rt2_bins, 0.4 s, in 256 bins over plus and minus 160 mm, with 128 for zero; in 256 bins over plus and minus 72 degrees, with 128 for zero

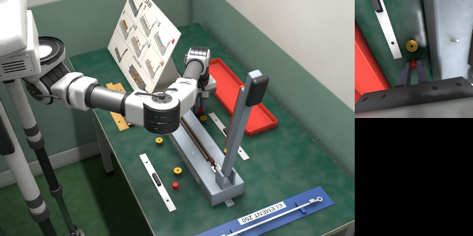R 707 61 21, 0 1 -100, -99 -16 0, 16. Base. Camera 359 -1028 1055, 17 71 -69, 96 -27 -3

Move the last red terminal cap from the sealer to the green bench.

0 128 128 130 128 128 128 192 128 128 128
